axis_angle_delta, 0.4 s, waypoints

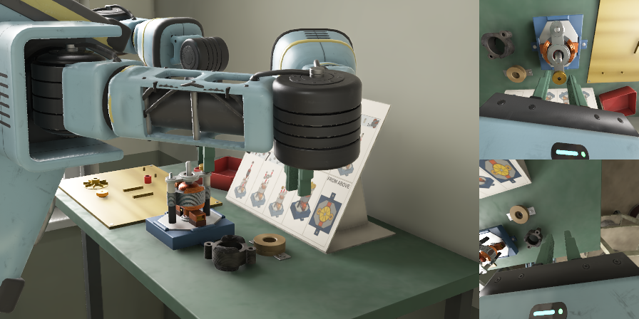R 415 -320 162, 0 0 -100, -11 -99 0, 22. L 434 -39 133, 0 0 -100, 36 93 0, 33. Base. Camera -297 -1055 500, 60 75 -28, 78 -63 0

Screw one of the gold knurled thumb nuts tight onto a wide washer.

right position: 0.0 0.0 0.0
left position: 0.0 0.0 0.0; rotation: 0.00 0.00 1.00 52.1
base: 0.0 0.0 0.0
